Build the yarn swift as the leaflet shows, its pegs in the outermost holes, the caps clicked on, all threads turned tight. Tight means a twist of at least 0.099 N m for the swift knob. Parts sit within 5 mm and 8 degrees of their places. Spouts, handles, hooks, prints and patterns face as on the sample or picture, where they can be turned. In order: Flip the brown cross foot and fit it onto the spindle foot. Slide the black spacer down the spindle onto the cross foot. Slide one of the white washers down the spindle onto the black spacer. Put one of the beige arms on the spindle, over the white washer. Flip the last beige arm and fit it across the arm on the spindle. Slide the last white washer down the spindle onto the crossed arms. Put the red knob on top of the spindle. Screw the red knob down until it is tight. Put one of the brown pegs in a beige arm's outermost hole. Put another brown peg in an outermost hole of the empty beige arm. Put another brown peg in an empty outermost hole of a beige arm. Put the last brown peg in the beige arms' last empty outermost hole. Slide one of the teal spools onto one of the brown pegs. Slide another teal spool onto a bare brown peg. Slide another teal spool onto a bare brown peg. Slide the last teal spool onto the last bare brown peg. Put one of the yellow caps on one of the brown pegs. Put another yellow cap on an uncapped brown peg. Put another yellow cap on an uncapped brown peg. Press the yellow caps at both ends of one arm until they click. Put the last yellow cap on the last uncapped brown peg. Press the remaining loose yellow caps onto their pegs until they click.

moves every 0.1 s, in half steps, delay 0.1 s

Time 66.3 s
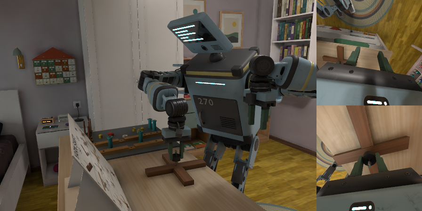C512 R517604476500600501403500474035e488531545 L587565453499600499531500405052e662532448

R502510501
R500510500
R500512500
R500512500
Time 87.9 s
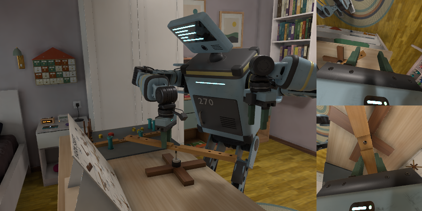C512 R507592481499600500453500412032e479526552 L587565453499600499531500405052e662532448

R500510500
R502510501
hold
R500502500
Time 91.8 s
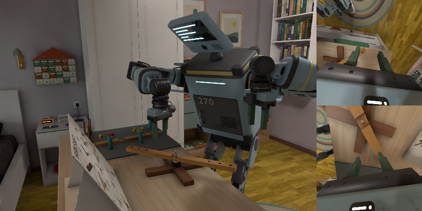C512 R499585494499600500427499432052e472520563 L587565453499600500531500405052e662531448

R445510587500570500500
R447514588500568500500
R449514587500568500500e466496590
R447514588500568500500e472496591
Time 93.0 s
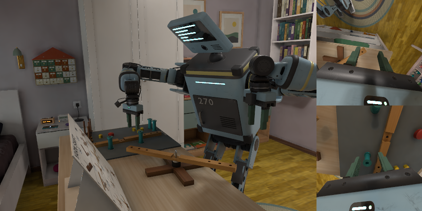C512 R464593551500600499431500572052e456523624 L587565453499600500531500405052e662531448

R464548560502552501500
R477548536499526502500
R492536514
R498518504
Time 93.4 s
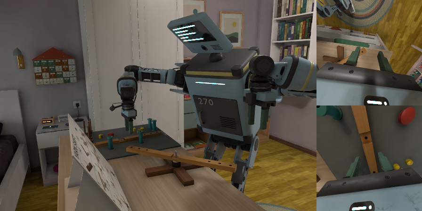C512 R457603562500600500457500590052e458528636 L587565453499600499531500405052e662532448

hold
hold
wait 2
R499522497501500498500
R497542497
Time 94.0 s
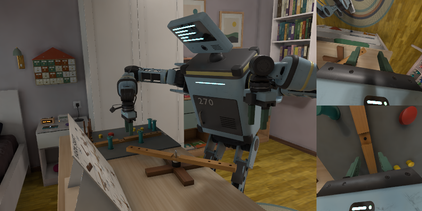C512 R457605562499600500456500590052e458529636 L587565453499600499531500405052e662532448

R497546497
R499534497
R500518500
hold
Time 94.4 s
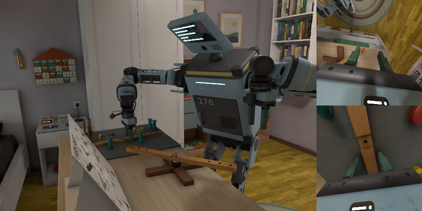C512 R457614561500600500456500590052e457531633 L587565453500600499531500405052e662532448

R500500500
hold
R500500500500500500471 L500500500500500500504
hold
hold
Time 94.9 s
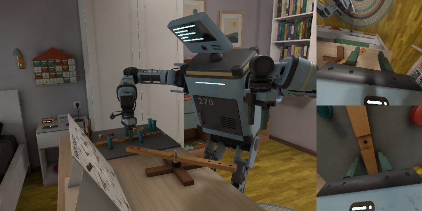C512 R457614561500600500456500590043e457532633 L587565453499600499531500405056e662532448

hold
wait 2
R500496500 L496500500502500501500
R501472498 L473498507511496505500
R502444495e503476508 L447496515523492508500
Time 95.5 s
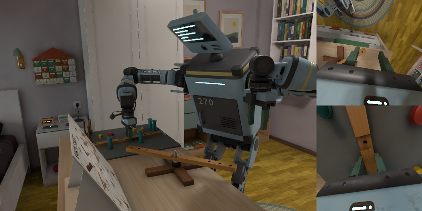C512 R457614561500600500456500590032e457532633 L587565453499600500531500405056e662532448

R508424488493500497500e508474517 L420494521536486512500
R515414481484498493500e510480526 L401494525545482518500
R521420474475494487500 L393490528547480522500
R526436472471492482500 L394492531548480524500
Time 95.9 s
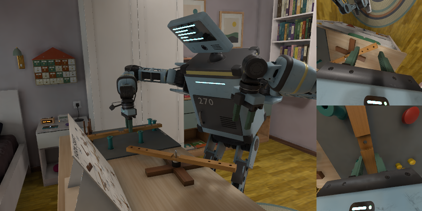C512 R458598559503600494456507589032e458527637 L571564457489597523538526411056e651532445

R527438466468494483500 L393486528547480526500
R530440463466494482500 L389486526548480529500e455526493
R533442460467492481500 L388484524545480531500
R536446459467492481500 L391486523543480531500
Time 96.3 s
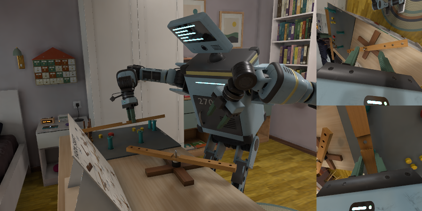C512 R464584552516595472453532582032e461528644 L547561463467579552542562434056e640538442

R540450457467494481500 L391486523544480533500
R540452455469494481500 L392484521543480535500
R543452454470494480500 L396486525541480536500
R547454451468492479500 L403490530536480536500e459558512
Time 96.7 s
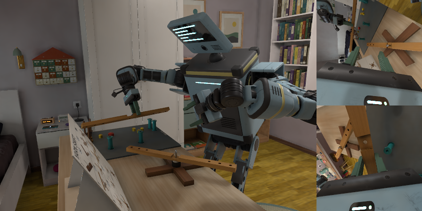C512 R473573543531582452456557569032e462528646 L524558468443548567532588463056e630548442

R547460451468492479500 L424498531523486526500
R547464451469494477500 L451502526510494511500
R549468450469494477500 L475504515503498503500
R551470446469492477500e488506473
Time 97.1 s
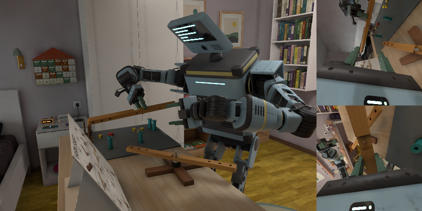C512 R482564532546563437463577552032e460530644 L508557474430525567518597483056e622557444

R553476447469492477500
R553480447471494478500
R552484449471494476500
R549490450470492475500
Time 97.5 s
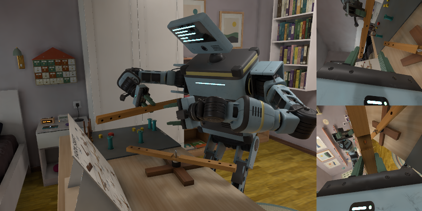C512 R494559521558539429475592531032e458532637 L507557474430524567517597483056e621558444

R549492450470492475500
R552494449472494474500
R551496451472494474500
R550500453472492474500
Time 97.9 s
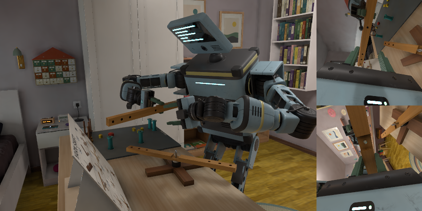C512 R504557509567512426492599509032e455545626 L507557474430524567517597483056e621558444

R548502454472492474500
R544504456474494475500
R538506465480496480500
R527504475486496487500
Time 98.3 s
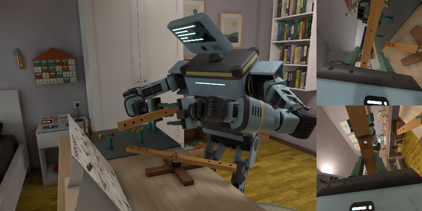C512 R514558499570485430511599490032e459566613 L507557474430524567517597483056e621558444

R515502487492498494500
hold
hold
hold
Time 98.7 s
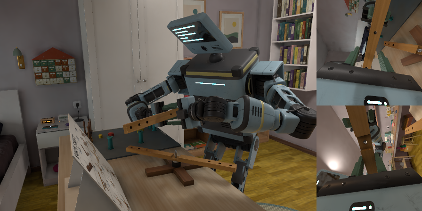C512 R518559496570476433517597483032e462574608 L507557474430524567517597483056e621558444

hold
L497508512499496497500
R500498500 L494516523498492495500
L488514525498494495500
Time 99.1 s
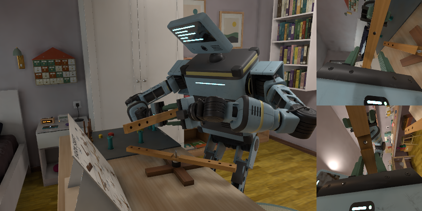C512 R518559496570476433517597484032e462574608 L506559476429526566519597483056e621558444

L481512522
L478510519
L483508514
L491504509
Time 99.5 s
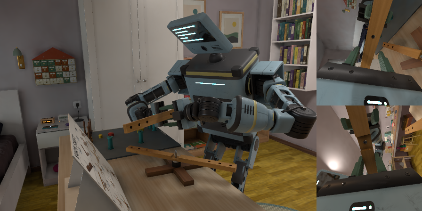C512 R518558496570476433517597484032e462573608 L502561481428527564521596483056e619558445

L498500504
hold
hold
R500500500 L500500500500500500467
hold
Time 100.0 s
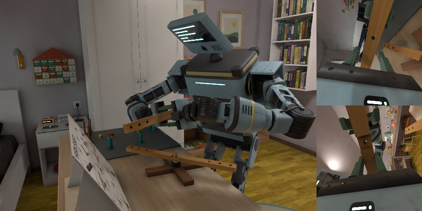C512 R518558496570476433517597484031e462573608 L502561482428527564521596483056e618558445

hold
hold
hold
hold
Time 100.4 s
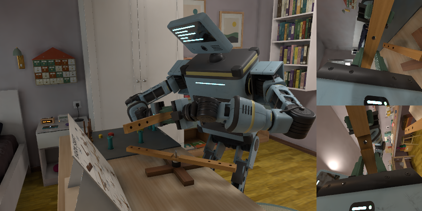C512 R518559496570476433517597484031e462573608 L502561482428527564521596483032e618558445

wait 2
B499498504
B495491516
B490482532
B486475544
B485473547
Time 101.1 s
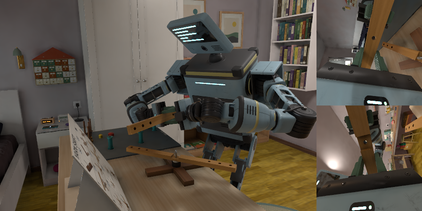C512 R521559495573477436518597485031e460573606 L505561480425527561522596484032e623558450

B486476542
B490484529
L501502496 B496493513
hold
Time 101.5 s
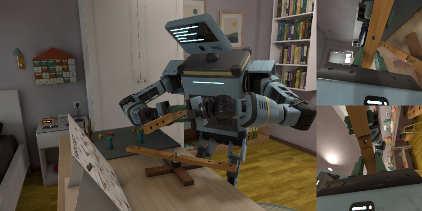C512 R527558500580476445520597487031e454573600 L514561483419527551524596487032e634558466

hold
hold
hold
hold
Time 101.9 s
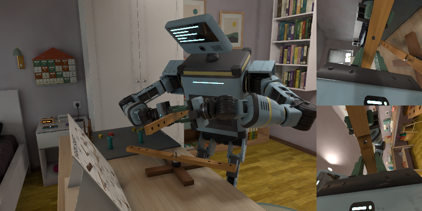C512 R528559499580476446520597487031e454573600 L514561482418527551524596487032e635558466

hold
hold
R500500500500500500524 L500500500
hold
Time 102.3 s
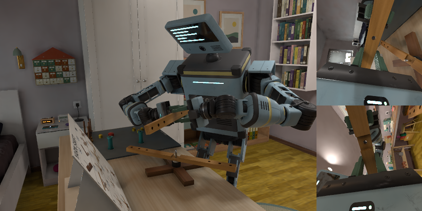C512 R528559499580476446520597487031e454573600 L514561482418527551524596487032e635558466

hold
hold
R487504508
R465510522
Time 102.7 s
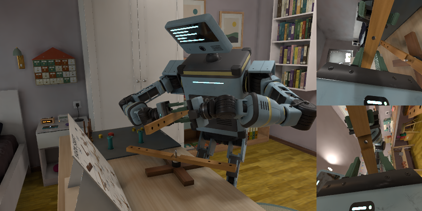C512 R528558499581476446520597487055e454573600 L514561482418527551524596486032e635558466

R440518539508500510500
R420524550518498527500
R408526553525498541500
R404528555531496548500
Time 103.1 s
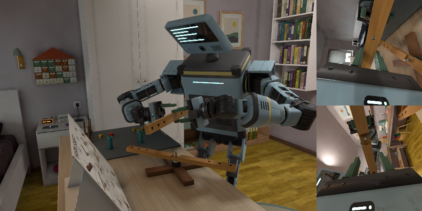C512 R516562507582487445511599493055e449565611 L514561482418527551524596486032e635558466

R401526556532494549500 L499504497498500496500
R400526555532492549500 L498512492495500489500
R396524557531488550500 L499520487490500483500
R394522559528484551500e498448518 L499526484485498475500
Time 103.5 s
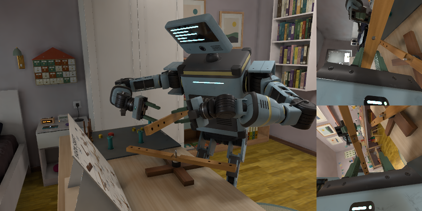C512 R495567519582528450476596515055e444546623 L514562481419531550527595485032e634556466

R394520559527482550500 L500528483481498470500
R394518559524480550500 L500528483481498470500
R394518559522476549500 L500528483481498470500
R393516560519470550500 L501528481481498468500
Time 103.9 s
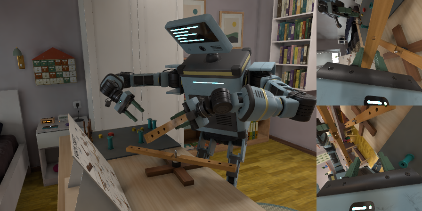C512 R473571531570564468442577527055e444537626 L514568478427552545545585474032e630548464

R394514559516466547500e499478487 L500526483483498469500
R392512559513462545500e500478490 L501526481483498469500e463456501
R392512559508460542500e501484498 L502526482483498469500
R394510556505456539500 L502522482481498470500
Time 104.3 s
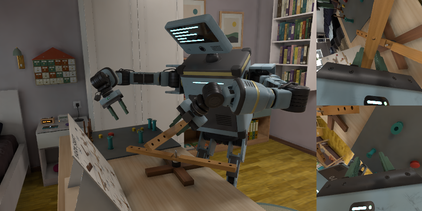C512 R450575545547588490414548518055e444533624 L514575474442573535564568464032e623539464

R394512556502452536500 L502528482483498469500
R393510553500450532500 L502526479483498469500
R395508551496448527500 L504524481483498469500
R397508551494444523500 L502524482483498469500
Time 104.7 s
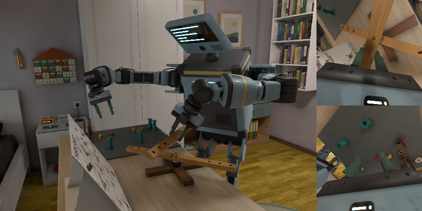C512 R427577557523597503404523488055e444532626 L514580470460588523577547457032e614532465

R397508551494444520500 L504524483481500470500
R396508550493442514500 L504522483483500469500
R400512550493442510500 L504522483483498469500
R401520549494442508500e499498494 L503522485483498469500
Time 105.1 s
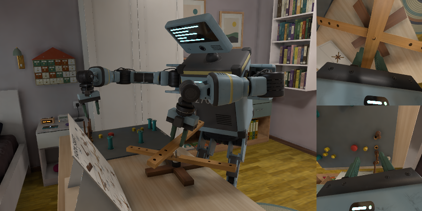C512 R404579569507600504414508450055e445532629 L515585466481598511586521453032e602528469

R407536543494440505500 L503526488485498475500
R419556537495440504500 L503526492493500485500
R439578529496448502500 L502520494497500493500
R462594517499462502500 L501512498
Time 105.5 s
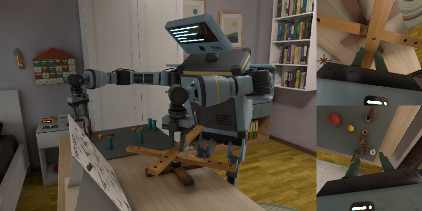C512 R384586579501600501442501418055e444534626 L516591463499600501588501453032e593528473

R480592508499478502500
R492574502499490502500
R497546501
hold
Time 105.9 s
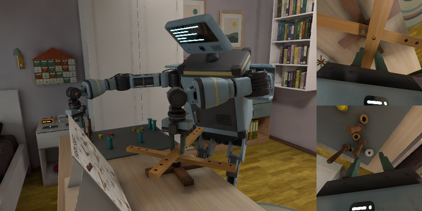C512 R378605582500600500459500409055e444540622 L516592463500600500588500453032e592529473

R501504498
hold
hold
hold
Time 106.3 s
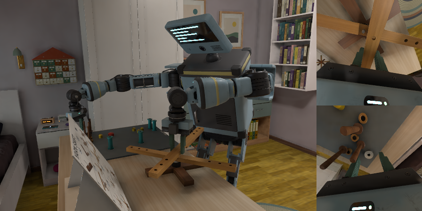C512 R379607582500600500459500409055e444541622 L516592463500600500588500453032e592529473

L486508510500498500500
L472516520497498501500
L472516520
L480510511
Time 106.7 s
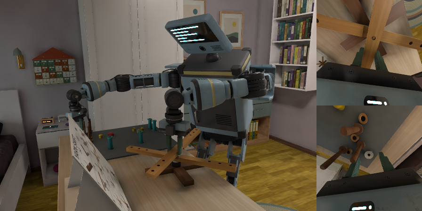C512 R379607582500600500459500409055e444541622 L512595466500600499589500454032e590530475

L491508506500498500500
L497508501
L498508499
L498510499
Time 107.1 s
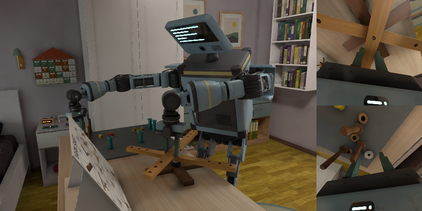C512 R379607582500600500459500409055e444541622 L511597467500600499589500455032e587531476

L500510500
L500510500
hold
L500502500
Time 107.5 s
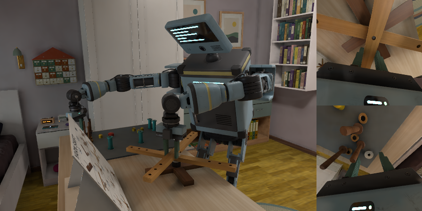C512 R379607582500600500459500409055e444541622 L510599467500600499589500454032e587532477

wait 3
L500500500
L501502503500502500500
L501506503
L500508500
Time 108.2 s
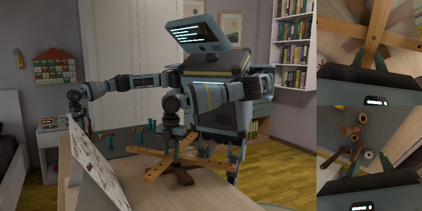C512 R379607582500600500459500409055e444541622 L510599467500600499589500454032e587533477

L501510498
L500510500
L500510500
L500508500
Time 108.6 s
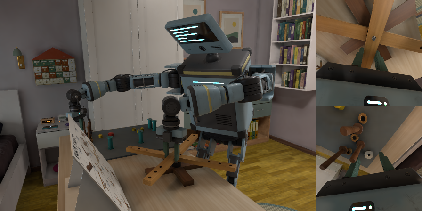C512 R379607582500600500459500409055e444541622 L510602467500600499589500454032e587534477

L500508500
L500508500
L500510500
L500510500
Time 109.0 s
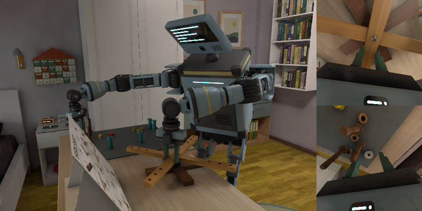C512 R379607582500600500459500409055e444541622 L510604467500600499589500454032e586535477

L499508502
L500508500
hold
hold
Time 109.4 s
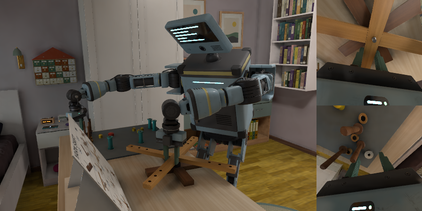C512 R379607582500600500459500409055e444541622 L510605467500600499589500454032e586536477

R498516503501500498494
R497532505
R496536502
R497528501498500499500
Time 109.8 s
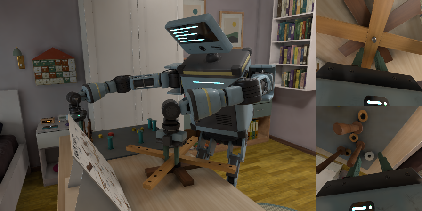C512 R378611582500600501459501409049e444543620 L510605467500600499589500454032e586536477

R500514500
R500504500
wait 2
L500500500500500500500
hold
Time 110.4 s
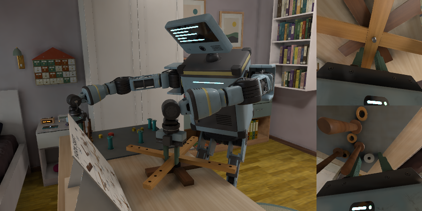C512 R378614582501600500459500409049e444545619 L510605467500600499589500454032e586536477

hold
hold
R500500500500500500471 L500500500500500500512
hold
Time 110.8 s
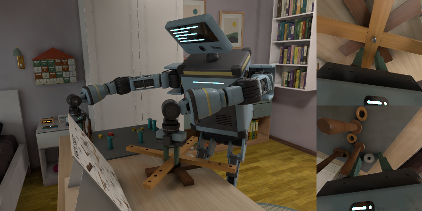C512 R378614582501600500459500409049e444545619 L510605467500600499589499454032e586536477

hold
hold
hold
hold
R500490500 L503492499
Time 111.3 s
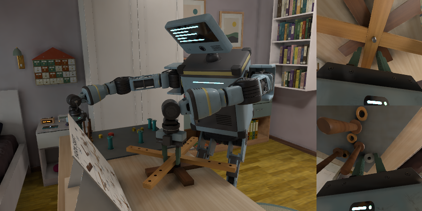C512 R378614582501600500459500409029e444545619 L510605467500600499589499454044e586536477

R500464500 L507468500
R500434500 L518442502
R500408500 L539424503
R504394498 L562420501
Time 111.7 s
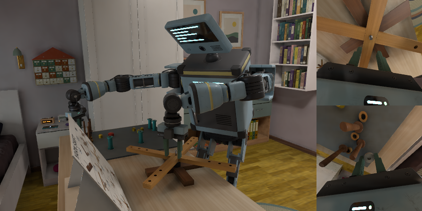C512 R378604582501600500459500409029e444542621 L513596467500600499589499454044e588532475

R511390491 L578426503
R524398483502502501500 L590438503
R541414468502504501500 L597448503
R562436452 L601454504
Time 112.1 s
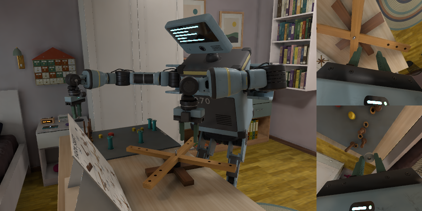C512 R382582580500600500458500409029e444534624 L530581467500600498589500454044e605522469

R577466441500502500500 L601462504e601474487
R583488435498504499500 L603468502e602478492
R587502433 L606472505e603490498
R588510432500504500500e501496498 L609476504e607494503
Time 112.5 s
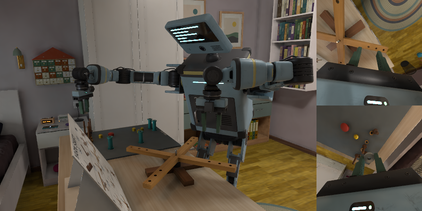C512 R398575567500600500456500410029e444531627 L552573468499600498589500454044e627517466

R591512431 L610480502
R587510433500502500500 L609486504
R585510432498504499500 L607488503
R587510433 L607492503
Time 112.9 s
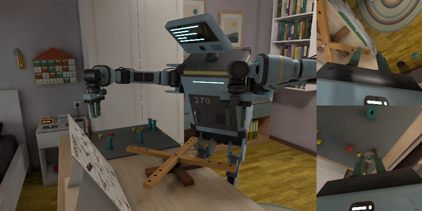C512 R417577552500600500454500411029e444531625 L576569469499600499589500454044e651517468

R587508433 L607492503
R587510433500502500500e499494451 L599494504
R587510433500504500500 L575498503e570516536
R587510433500504500500 L548500501
